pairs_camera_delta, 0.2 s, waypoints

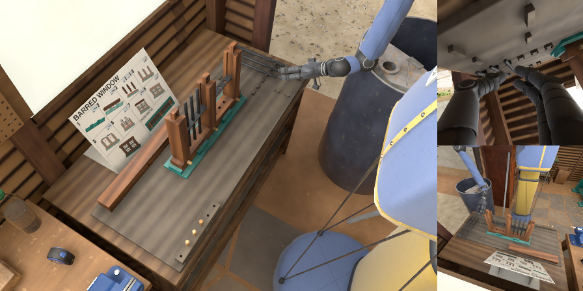R 298 -327 1605, -72 -6 70, -67 32 -67, 15, tips 0 -19 176, 15 18 178, -15 18 178. Base. Camera 1239, 0 -56 -83

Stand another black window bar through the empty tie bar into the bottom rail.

position x=-7 y=+0 z=+14 grip=-1 thumb thumb_x=+0 thumb_y=+0 thumb_z=+0 index index_x=+0 index_y=+0 index_z=+0 middle middle_x=+0 middle_y=+0 middle_z=+0 | base forward=+0 left=+0 turn_left=+0.0
